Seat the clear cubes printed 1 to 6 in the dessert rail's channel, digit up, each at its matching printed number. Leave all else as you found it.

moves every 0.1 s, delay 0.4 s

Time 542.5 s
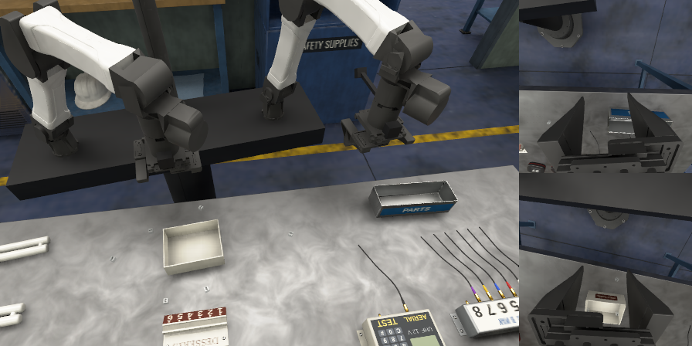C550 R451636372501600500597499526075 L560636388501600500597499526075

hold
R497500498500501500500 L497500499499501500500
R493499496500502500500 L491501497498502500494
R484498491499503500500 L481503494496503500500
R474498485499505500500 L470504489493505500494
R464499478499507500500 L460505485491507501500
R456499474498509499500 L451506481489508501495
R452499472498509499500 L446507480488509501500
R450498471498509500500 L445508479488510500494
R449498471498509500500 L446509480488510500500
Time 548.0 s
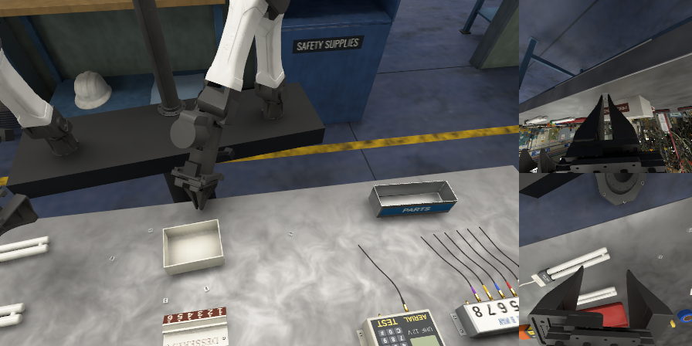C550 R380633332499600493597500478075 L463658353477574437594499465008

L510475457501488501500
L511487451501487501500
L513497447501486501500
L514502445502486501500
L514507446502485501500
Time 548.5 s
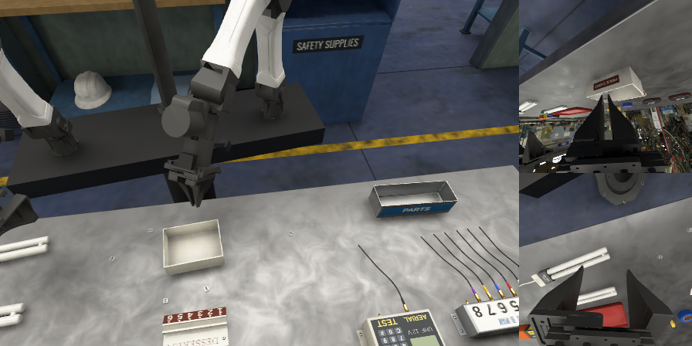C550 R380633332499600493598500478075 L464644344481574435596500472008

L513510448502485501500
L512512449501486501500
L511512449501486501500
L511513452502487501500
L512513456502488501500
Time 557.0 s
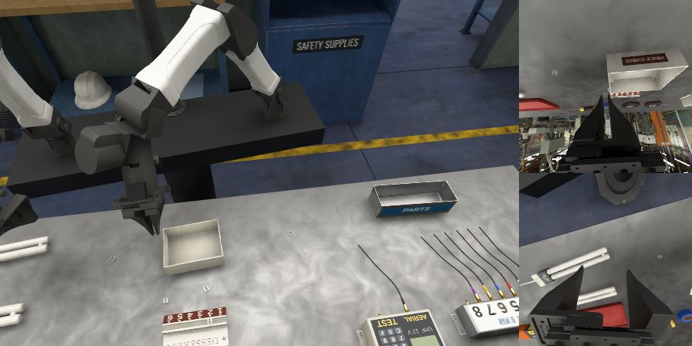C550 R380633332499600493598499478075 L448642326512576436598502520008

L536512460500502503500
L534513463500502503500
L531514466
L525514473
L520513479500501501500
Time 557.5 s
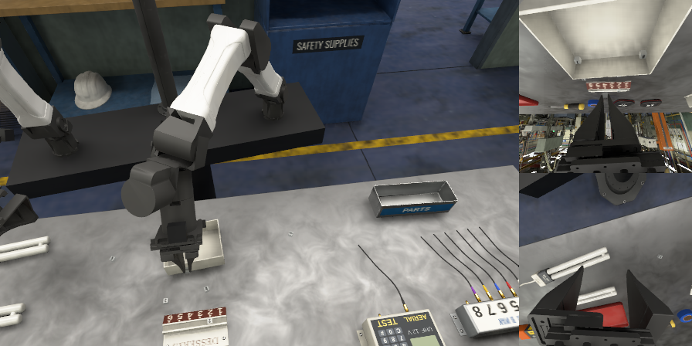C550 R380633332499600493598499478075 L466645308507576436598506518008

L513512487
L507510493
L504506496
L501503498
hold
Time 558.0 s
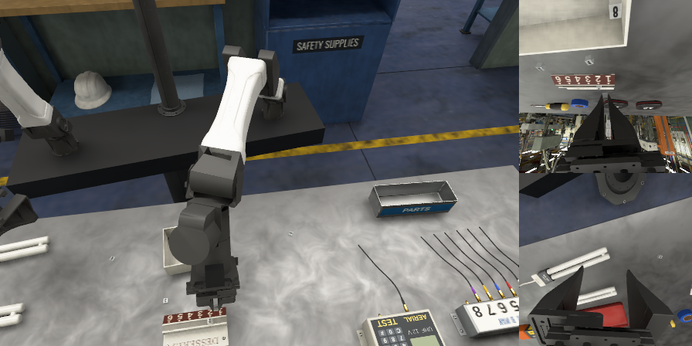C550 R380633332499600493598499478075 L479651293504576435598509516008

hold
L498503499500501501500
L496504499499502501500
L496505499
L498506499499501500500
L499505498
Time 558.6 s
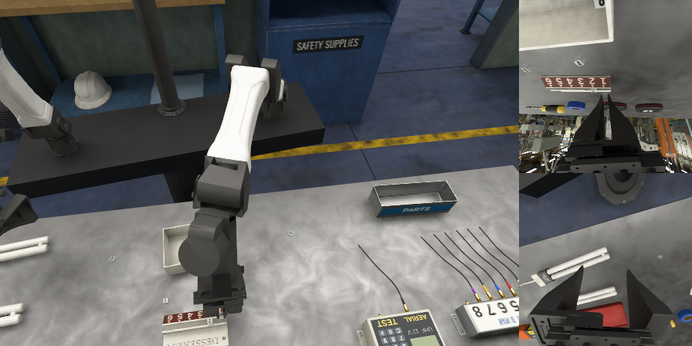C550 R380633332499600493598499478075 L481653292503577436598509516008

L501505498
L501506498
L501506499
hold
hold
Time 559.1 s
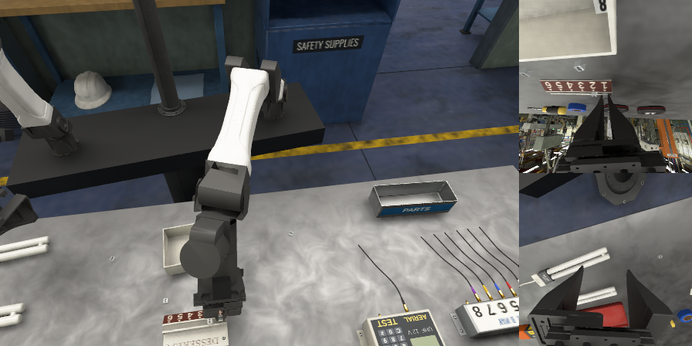C550 R380633332499600493598499478075 L481655291502576435598510515008

L500500500500500500500
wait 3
L500501500500500500510
L500501500500500500508
hold
L500498500
L500493500
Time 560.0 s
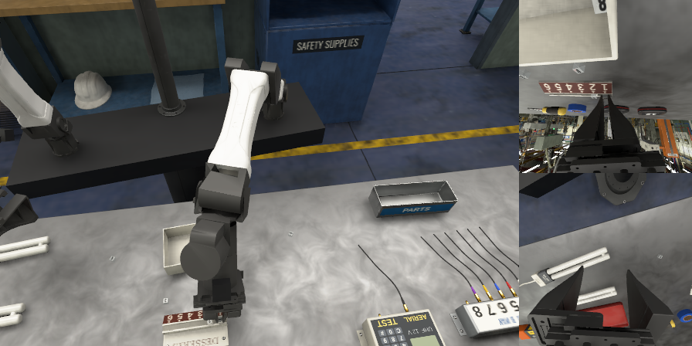C550 R380633332499600493598499478075 L481656291502575434598510515012

L503486504500498500500
L506478509501495499500
L513480517501489499500
L521488525501484498500
L524496531500481498500
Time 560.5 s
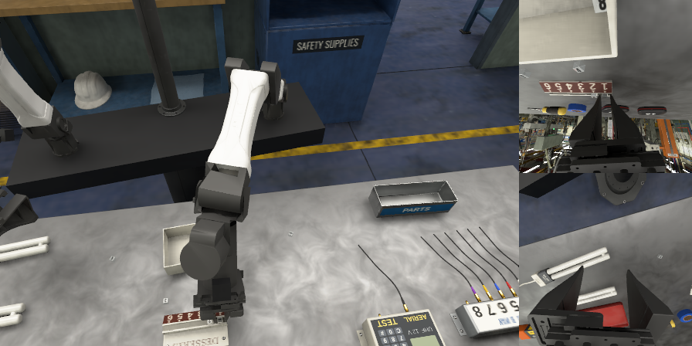C550 R380633332499600493598499478075 L481655291502575434598510515016

L526498531500480498503
L527499531500479498500
L527499531500479498500
L527499531499479497500
L527500531499480497500
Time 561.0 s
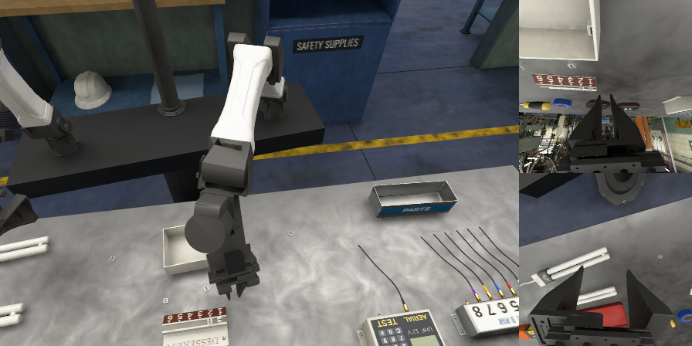C550 R380633332499600493597499478075 L489650301518576438593507535018

L528501531500480498500
L527501532500479498500
L527501532500479498500
L526503533501479497500
L525504532501480498500
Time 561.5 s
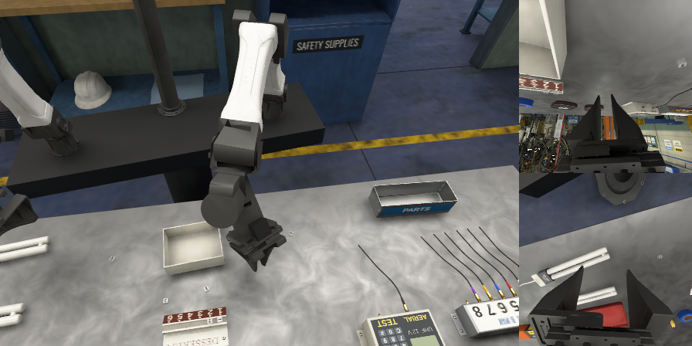C550 R380633332499600493598499478075 L501650315539575447578504563019

L522504530501482498500
L519503525500484498500
L515504521500487498500
L511504515500491498500
L508504510500494499500
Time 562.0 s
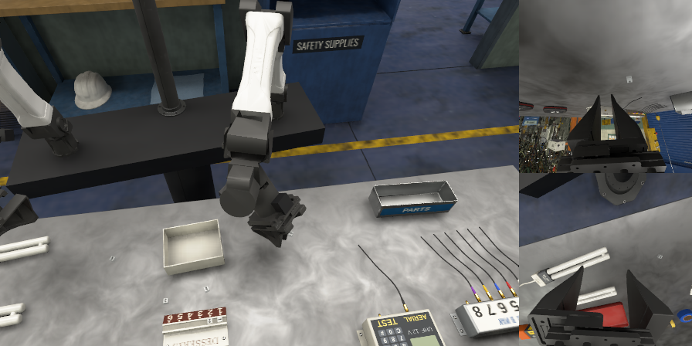C550 R380633332499600493598499478075 L512652330556574463554501584019

L505502505
hold
hold
hold
L501502501
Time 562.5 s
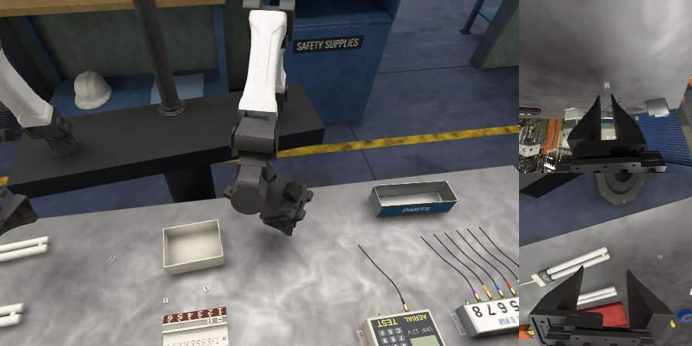C550 R380633332499600493598499478075 L518654337562573473540500592019

L502505501
L502509500499499499500
L501510499
L501510499
L502507499
hold
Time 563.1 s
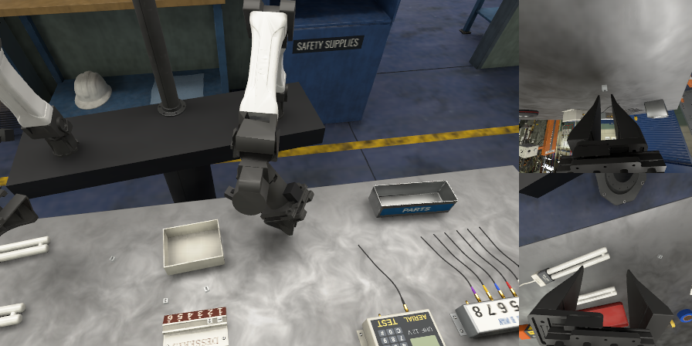C550 R380633332499600493598499478075 L518655338563573474539500592019

hold
hold
L501501500500499500481
hold
hold
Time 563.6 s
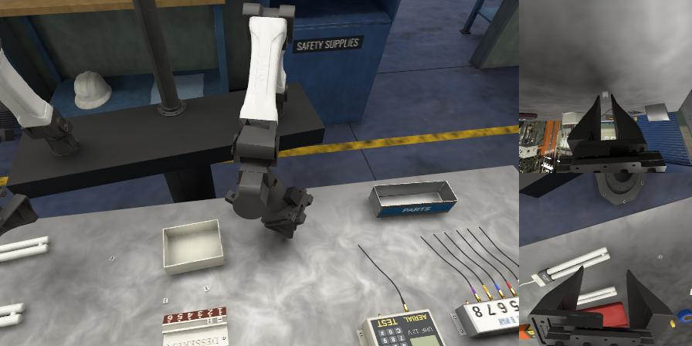C550 R380633332499600493598499478075 L518658338563573473539500592019

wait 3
L500495500
L498490498500501500500
L489486491499505500500
L477484482499510501500
L466486474498515501500
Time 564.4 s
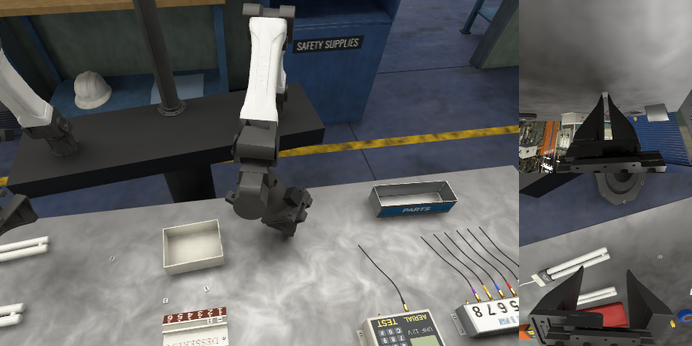C550 R380633332499600493598499478075 L518658337563573474538500592008

L461490470499519502500
L460495468499520502500
L459497466498520502500
L459499466498520502500
L458499467498520502500
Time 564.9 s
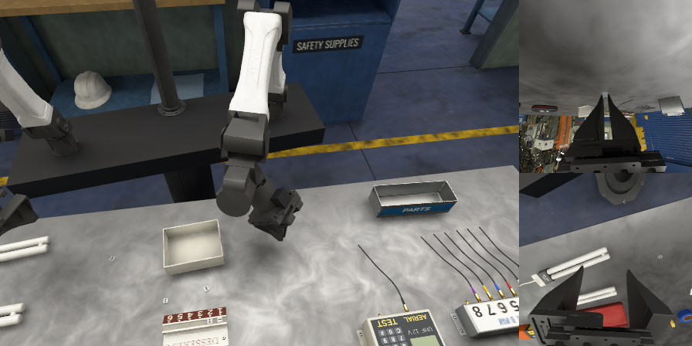C550 R380633332499600493598499478075 L509652330558573464551502586008

L457499467498520502500
L456500466498521502500
L457500466498521502500
L458501466498521502500
L459501467498520502500
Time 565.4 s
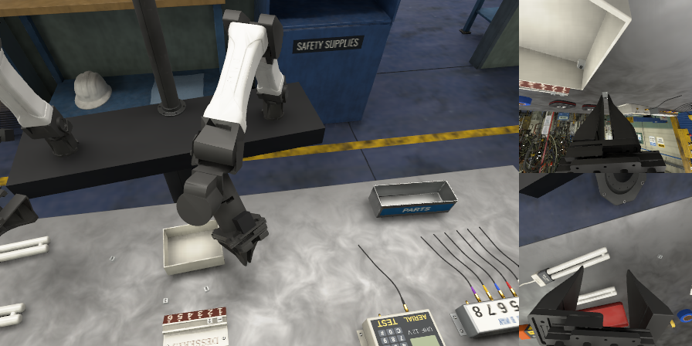C550 R380633332499600493598499478075 L491651315542573446575506566008

L459501467498520502500
L462501470498518502500
L467502474498516501500
L475504481499513501500
L482505487500510500500
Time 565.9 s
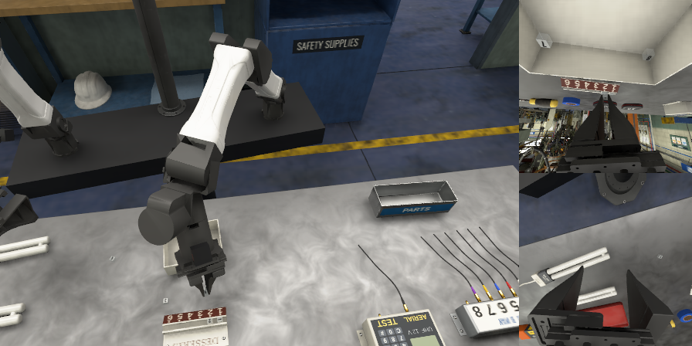C550 R380633332499600493598499478075 L472651300520572434592511539008

L488505492501506500500
L492505495501504500500
L495505497500503500500
L496505498
hold
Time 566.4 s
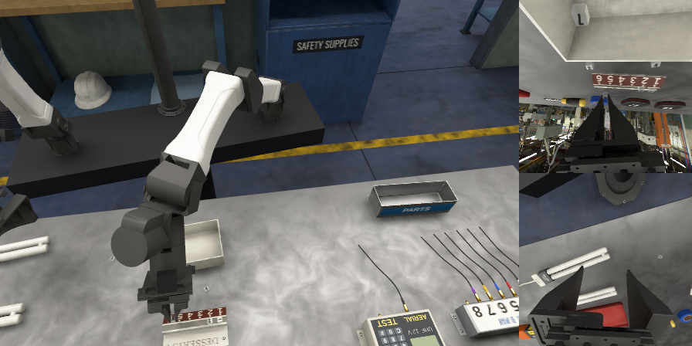C550 R380633332499600493597499478075 L459651289504570429597513518008

hold
hold
hold
L500503500
L501504499
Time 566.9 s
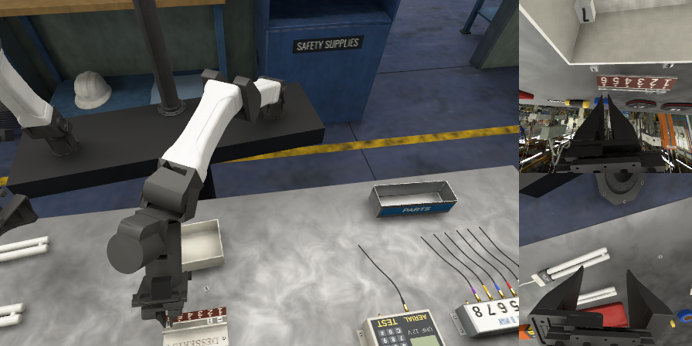C550 R380633332499600493598499478075 L457653288502570429598514516008

L501506499
L500508500
L500509499
L500508499
L500507499
L500506499
hold
L500503500
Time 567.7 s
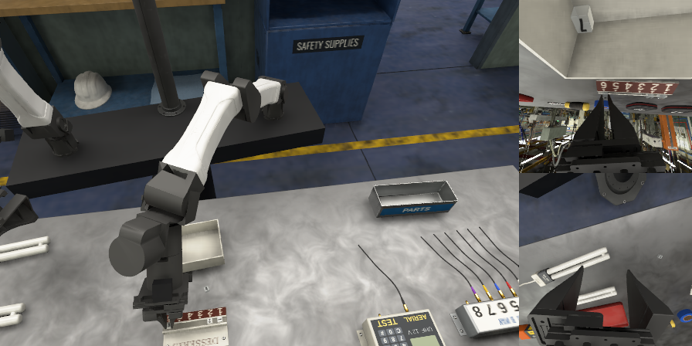C550 R380633332499600493598499478075 L458655287502570429598514516008

hold
hold
L500500500500500500500
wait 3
L500501500500500500510
L500500500500500500509
hold
hold
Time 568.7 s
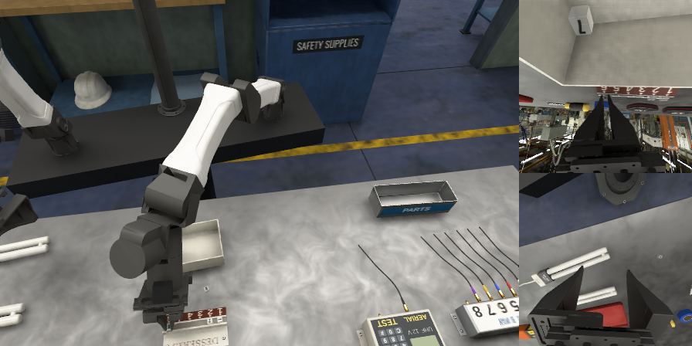C550 R380633332499600493598499478075 L458656287502570429598514516008

L500499499501501500500
L500495499
L500491500
L500488502
L499487503
L495489505501502499500
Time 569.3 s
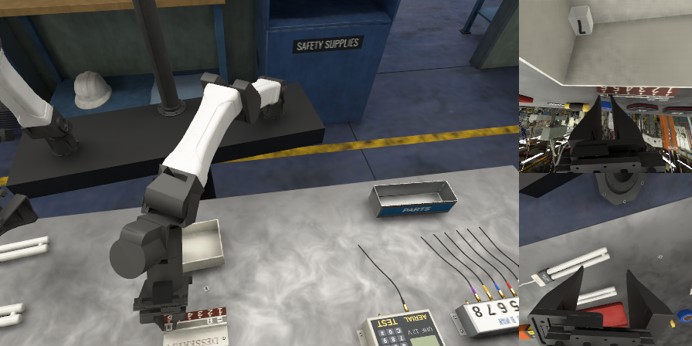C550 R380633332499600493598499478075 L458655287501570429598514515017

L491493509501503499500
L487497512501505498500
L485497513500505498500
L482496514499506498500
L478497518500508498500
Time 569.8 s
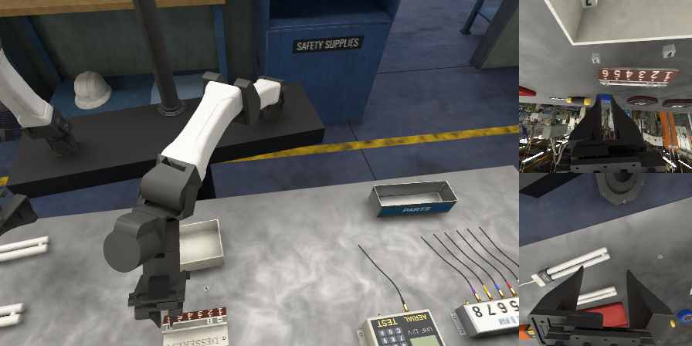C550 R380633332499600493598499478075 L457649287501570429598514514017

L470499525500511497500
L462500531500513496503
L457501537500515495500
L456502539500516495500
L458503539500515496500
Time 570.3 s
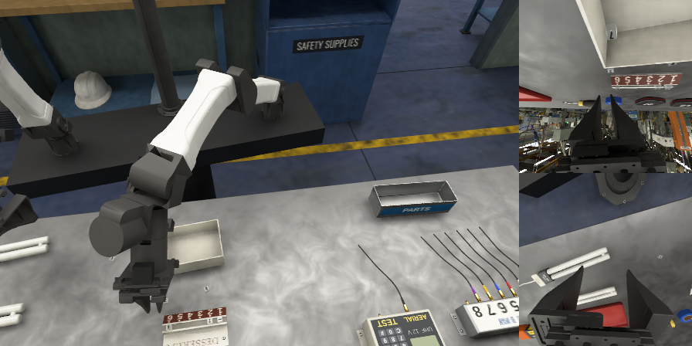C550 R380633332499600493598499478075 L450649294497571430599510506017

L461504537500514496500
L466505532500512496500
L472505525500510497500
L480505517500507498500
L488504510500505499500
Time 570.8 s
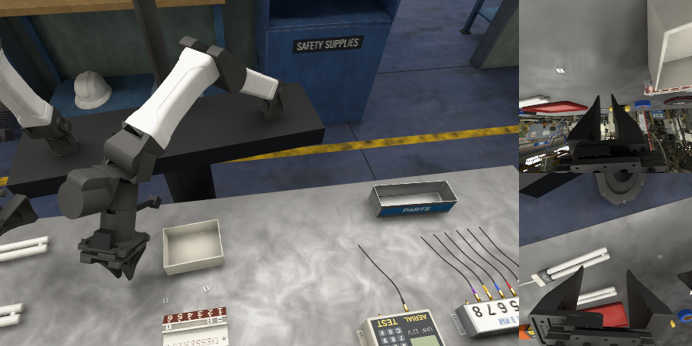C550 R380633332499600493598499478075 L431651310486573433599504484020

L494502505
hold
hold
hold
L501501498
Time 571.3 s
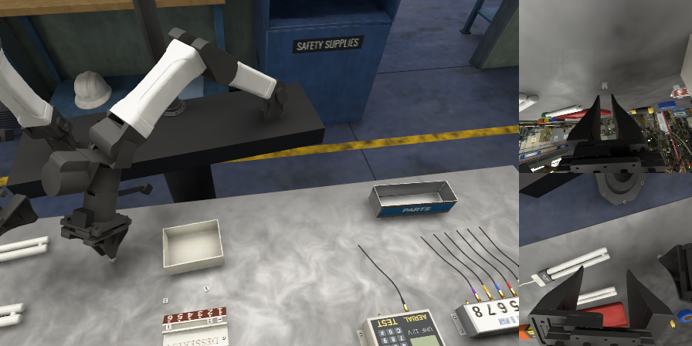C550 R380633332499600493598499478075 L420654321480574436595499470020

L502504496
L502507496499500501500
L501509496
L501509498499500500500
L500507499
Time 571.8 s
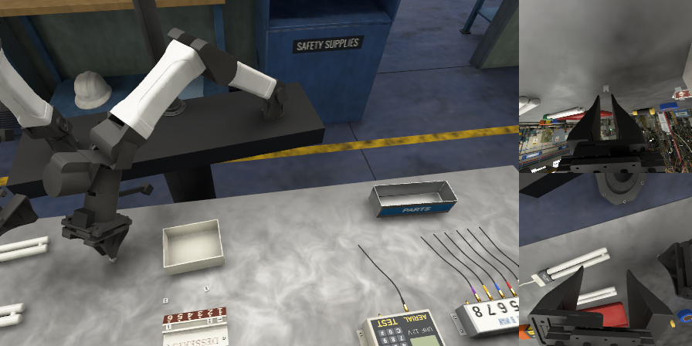C550 R380633332499600493598499478075 L420655322480575436595499469020

hold
hold
hold
L500502499500500500480
hold
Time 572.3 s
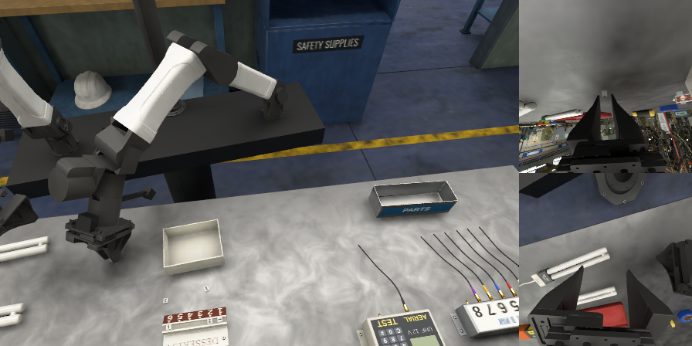C550 R380633332499600493598499478075 L420658321480574435595499470020

L500502499
hold
hold
hold
L500497499
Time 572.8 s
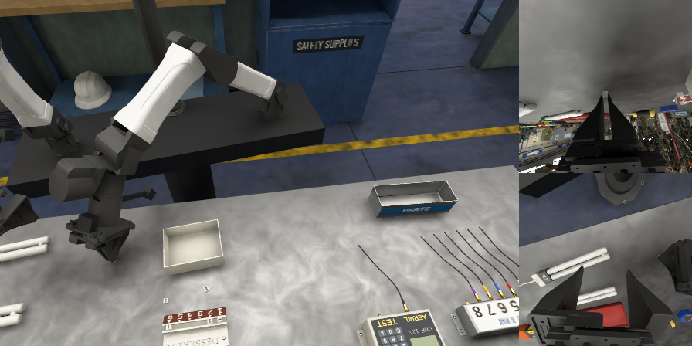C550 R380633332499600493598499478075 L420658321480574435595500470008

L503491498
L512488490500497501500
L524487481500493502500
L534488473500489504500
L540490469500487506500
L543493467500486506500
L545494465500486506500
L545496464500486506500
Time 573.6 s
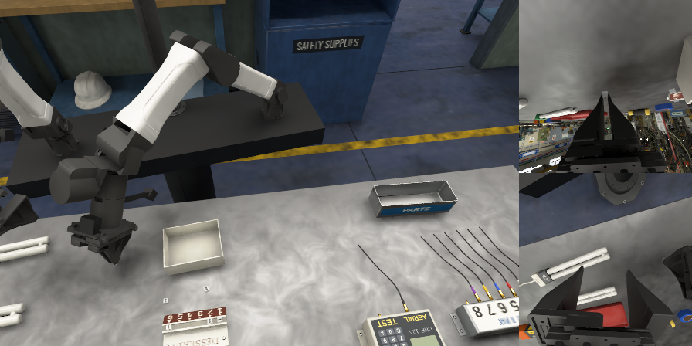C550 R380633332499600493598499478075 L424655317482573435596500474008

L545499466501486506500
L543500469502486505500
L538501473502488505500
L530503479501490504500
L523504485501493503500
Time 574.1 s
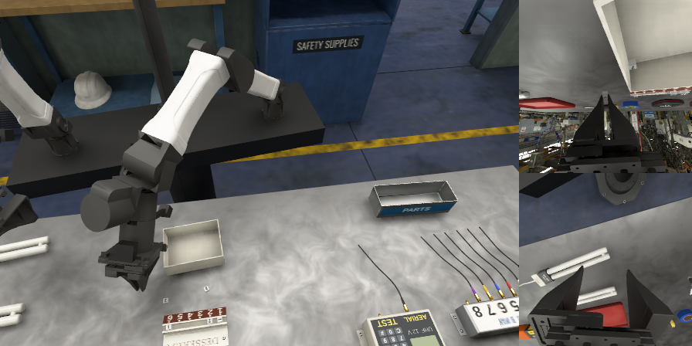C550 R380633332499600493598499478075 L444652302490572431599509495008

L515505490501495502500
L509505494
L504505498
hold
hold
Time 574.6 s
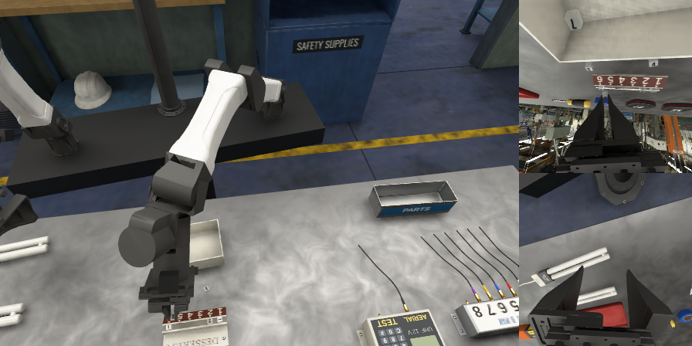C550 R380633332499600493598499478075 L460651290497572430598516512008

hold
L499503500
L499505500500499501500
L499506500
L499507500
L500506498
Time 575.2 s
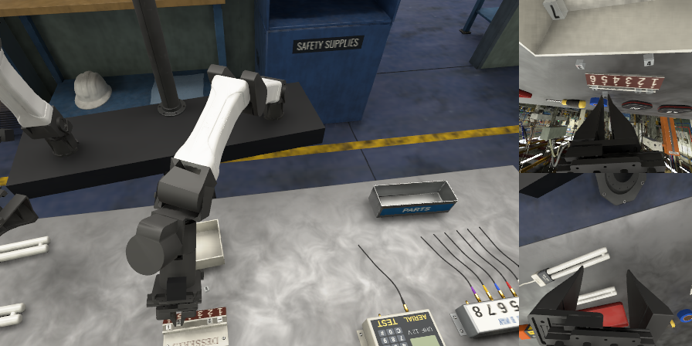C550 R380633332499600493598499478075 L462652288498572431598516515008

L501506497
L500506498
L500506499
hold
hold
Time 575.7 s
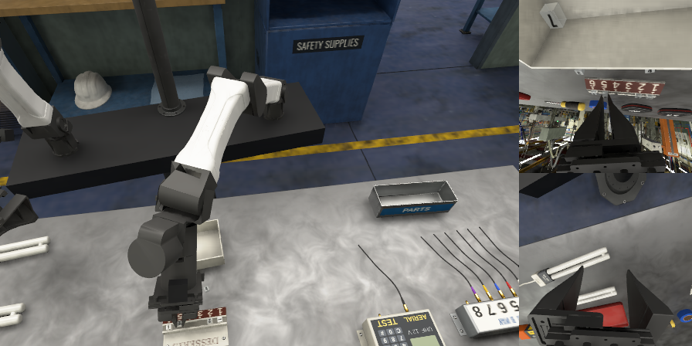C550 R380633332499600493598499478075 L462655288498572431597517515008

L500500500
hold
hold
hold
L500502500500500500510
L500502500500500500508
